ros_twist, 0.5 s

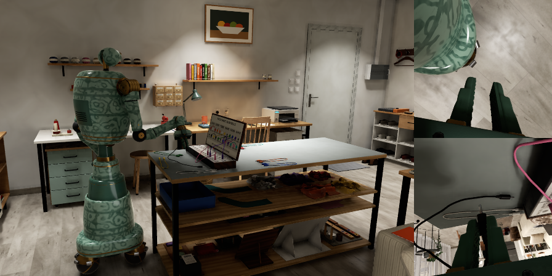R 260 -528 913, -32 -61 -73, 89 -46 0, 11. L 106 260 555, -19 0 -98, -1 100 0, 20. Base. Camera -1311 -1936 1404, 77 60 -20, 62 -79 1

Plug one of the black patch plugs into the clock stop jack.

right_twist: {linear: {x: 0.002, y: 0.278, z: 0.046}, angular: {x: -0.36, y: 0.06, z: 0.99}}
right_gripper: {position: 0.000}
left_twist: {linear: {x: 0.000, y: 0.000, z: 0.000}, angular: {x: 0.00, y: 0.00, z: 0.00}}
left_gripper: {position: 0.020}
cmd_vel: {linear: {x: 0.000, y: 0.000}, angular: {z: 0.000}}
